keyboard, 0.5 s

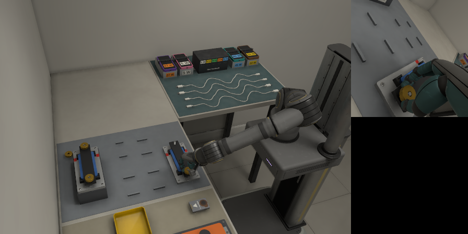R 82 938 796, -1 100 -2, -59 1 81, 18, tips 3 24 103, 20 51 104, 11 58 106. Base. Camera 988, 3 64 77, 100 -4 0

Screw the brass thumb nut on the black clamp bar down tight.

> r1 e19 x14 thumb 5 0 -1
